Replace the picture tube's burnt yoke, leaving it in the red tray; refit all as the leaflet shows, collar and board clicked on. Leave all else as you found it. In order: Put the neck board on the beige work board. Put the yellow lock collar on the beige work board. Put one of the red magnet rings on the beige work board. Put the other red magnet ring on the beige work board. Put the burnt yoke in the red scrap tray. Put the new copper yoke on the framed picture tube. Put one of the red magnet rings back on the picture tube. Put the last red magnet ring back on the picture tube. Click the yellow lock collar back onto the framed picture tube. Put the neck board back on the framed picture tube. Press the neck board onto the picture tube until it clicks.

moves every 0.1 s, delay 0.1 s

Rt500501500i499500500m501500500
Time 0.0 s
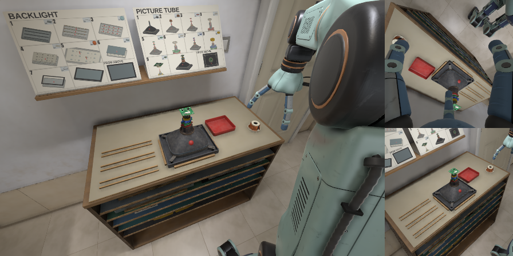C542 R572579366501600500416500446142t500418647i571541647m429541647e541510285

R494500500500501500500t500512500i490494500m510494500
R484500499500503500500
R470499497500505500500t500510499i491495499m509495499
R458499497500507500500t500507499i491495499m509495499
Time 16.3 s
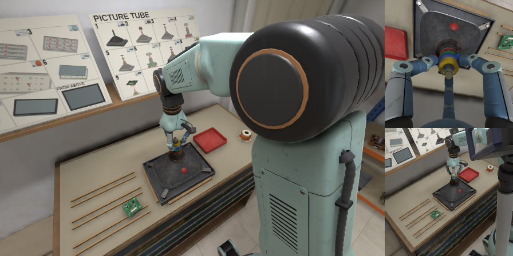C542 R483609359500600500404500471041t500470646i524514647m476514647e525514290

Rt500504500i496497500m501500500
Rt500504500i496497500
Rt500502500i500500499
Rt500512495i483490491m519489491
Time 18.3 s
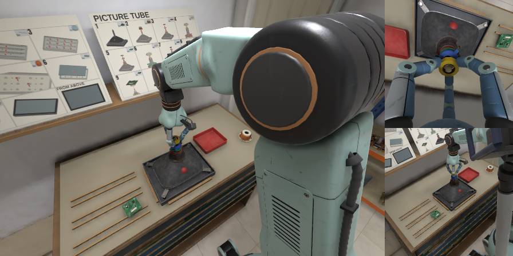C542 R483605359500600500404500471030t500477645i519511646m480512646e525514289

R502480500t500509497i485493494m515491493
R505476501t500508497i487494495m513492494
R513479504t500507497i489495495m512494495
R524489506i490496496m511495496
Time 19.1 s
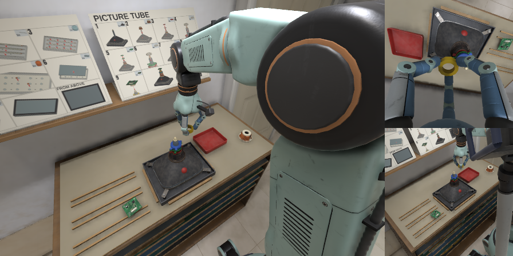C542 R499594363500600500404500471032t500475646i520511646m479512647e531511285

R551505512
R550510512
R547518512m508496497
R544527511i493497497
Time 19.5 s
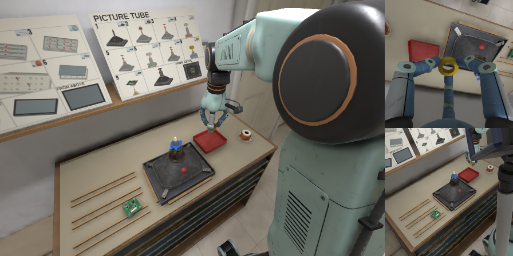C542 R521597368499600500404499471032t500475646i520511647m479512647e534511285

R537534510
R530541507
R522547505
R515550503
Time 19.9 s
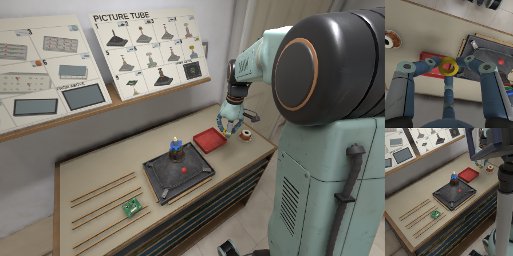C542 R538611372500600499404499471033t500475646i520512646m479512647e536513293

R509551502
R503552501
R500551500
R500549500
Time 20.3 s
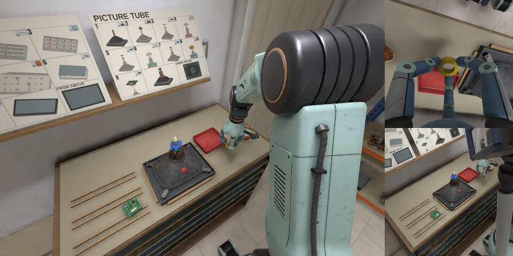C542 R543634373500600499404500470033t500475646i520512646m479512647e537519304

R500540500
R500530500
R500522499
R500517499
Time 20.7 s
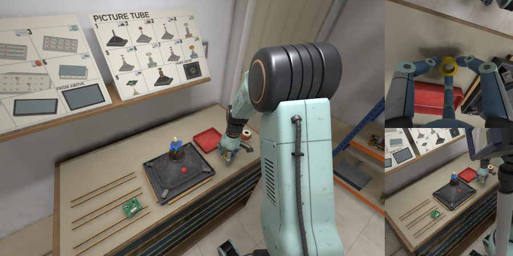C542 R543652373500600500404500470033t500475646i520512646m479512647e537526314

R500511500
hold
hold
Rt500503499i494498498m506497498
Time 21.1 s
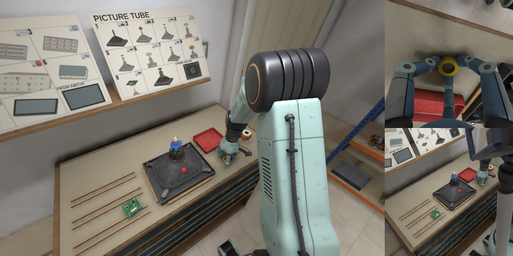C542 R542656373500600500404500470032t500475646i521512646m479512646e537528317

Rt500501500i498499500m502499500
Rt500499500i501501500m499501500
Rt500497500i503502500m497502500
Rt500495500i505503500m495503500
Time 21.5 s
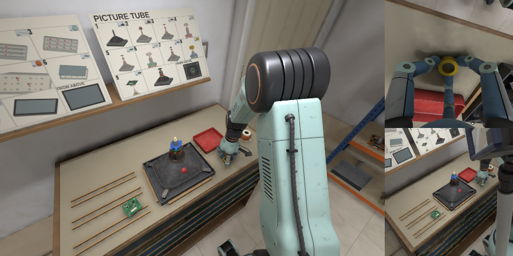C542 R543656373500600500404500470034t500474646i521512646m479512646e537528317

R500501500t500491500i509506500m491505500
Rt500490500i510506500m490506500
Rt500491501i509506501m490505501
Rt500493501i507505501m492504501
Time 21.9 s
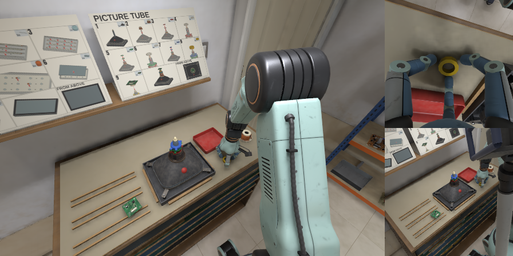C542 R543657373500600500404500470051t500465646i529516646m472516646e537528317

Rt500499501i503502501m497502501
Rt500502500i497498500m503498500
Rt500506499i492495499m508496499
hold
R500500500
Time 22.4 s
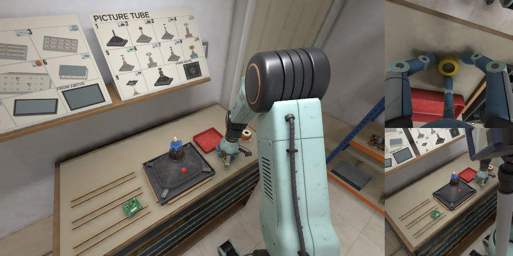C542 R543657373500600500404500470052t500465646i529517646m471517646e537528317

R500491500t500498500i501501500m499500500
R500479500t500491501i510506501m490505501
R500466500t500487501i515509501m485508501
R500456500t500489501i513507501m487507501
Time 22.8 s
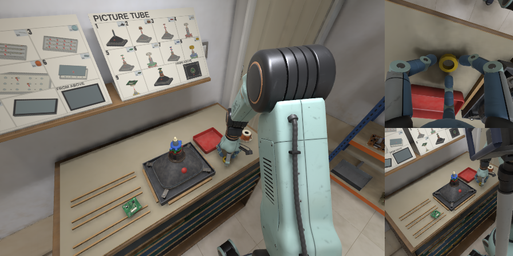C542 R543652373500600500404500470049t500465646i527516646m473516646e537526314

R500451500
R500448500m497502500
R497448500i501501500
R493449499
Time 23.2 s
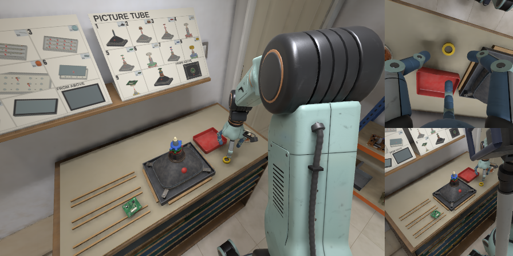C542 R543631373500600500404500471075t500454647i539522647m460522647e537518302

R487450497
R481452496
R473457494500502500500
R465463492500505500500
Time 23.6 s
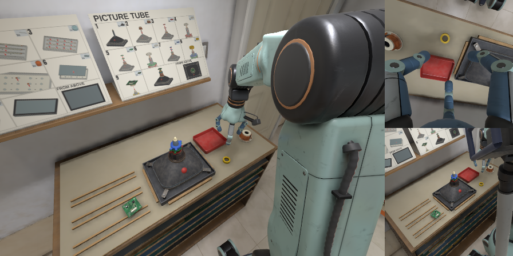C542 R537609372500600500404500471076t500454647i540523647m460523647e536513292

R459472490499508501500
R454479489499509501500
R452488489499509500500
R450493488499509500500
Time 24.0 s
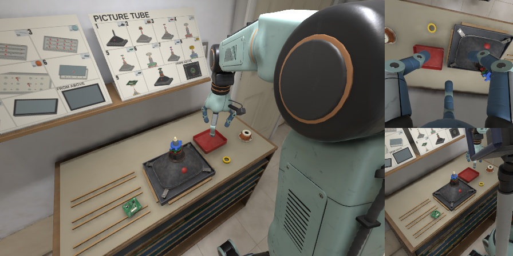C542 R520596368500600500402500481076t500454647i540523647m460523647e534511285

R450497488500508501500
R450500488500507501500
R452502489500507501500
R458504490500506501500
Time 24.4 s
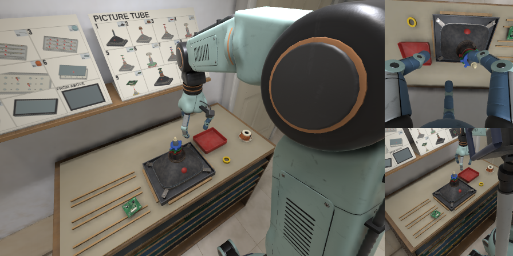C542 R497594362501600500400501494076t500454647i540523647m460523647e530511285

R470512493499504501500
R482520496499503501500
R492527498
R498531499
